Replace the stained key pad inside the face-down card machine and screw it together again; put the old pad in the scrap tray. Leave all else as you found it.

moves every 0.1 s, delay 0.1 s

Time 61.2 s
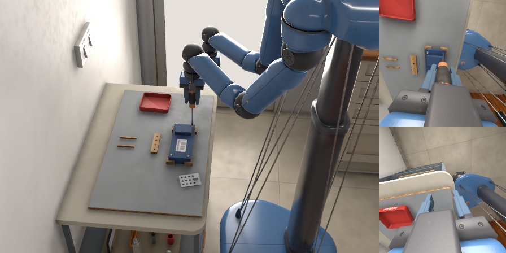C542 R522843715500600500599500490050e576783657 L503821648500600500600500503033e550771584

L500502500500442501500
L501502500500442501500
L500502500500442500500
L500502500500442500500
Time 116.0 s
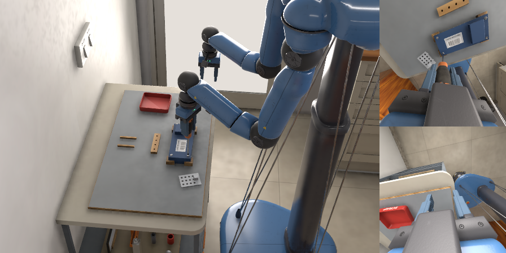C542 R522843715500600500599500490050e576783657 L499820604500600500541500591033e561781559

L500502500500441500500
L500502500500441501500
L500502500500442501500
L500502500500442500500
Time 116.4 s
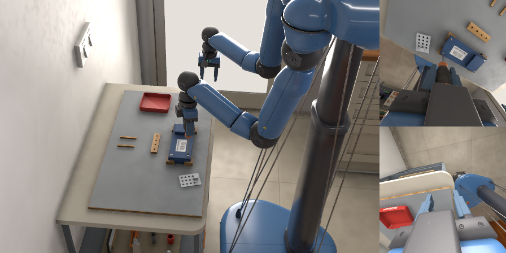C542 R522843715500600500599500490050e576783657 L499820604500600500446500584033e561781559

L500502500500441500500
L499502500500441500500
L499502500500441500500
L500502500500441500500
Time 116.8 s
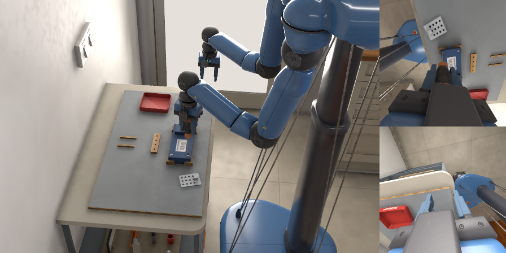C542 R522843715500600500599500490050e576783657 L498820604500600500402500522033e561781559

L500502500500445500500
L500502500500466500500
L500502500500488500500
hold
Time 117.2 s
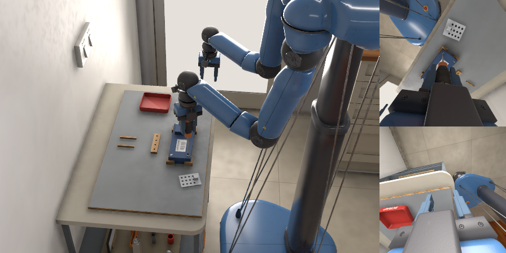C542 R522843715500600500599500490050e576783657 L498820604500600500408500460033e561781559

hold
L500497499
L500491499500503500500
L501486499500522501500
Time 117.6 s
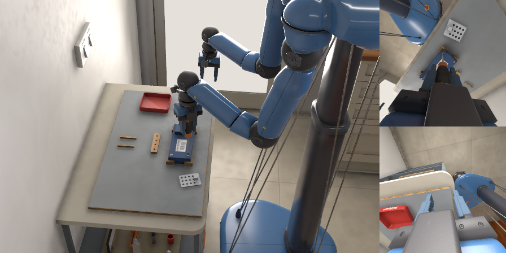C542 R522843715500600500599500490050e576783657 L498819604500600500408500461033e561781559

L502485499500541502500
L501490499500549501500
L499496500500551500500
L497499500499551500500
